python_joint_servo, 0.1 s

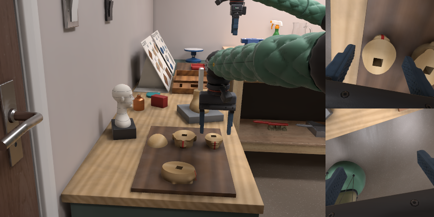R joints 145 72 -125 92 -74 107 -162, 676 -641 1095, 0 0 -100, 0 -100 0, 110. L joints 106 24 -106 100 102 -79 -15, 753 -34 832, 0 0 -100, 100 5 0, 74. Torso joints 457. Camera 784 937 1207, 14 -94 -30, -99 -15 1
right.servo_j([2.526, 1.252, -2.185, 1.605, -1.293, 1.860, -2.836])
right.gripper.move(0.110)
left.servo_j([1.845, 0.414, -1.842, 1.739, 1.787, -1.373, -0.253])
left.gripper.move(0.074)
torso.move(0.457)

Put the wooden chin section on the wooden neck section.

left.servo_j([1.843, 0.413, -1.843, 1.738, 1.787, -1.374, -0.249])
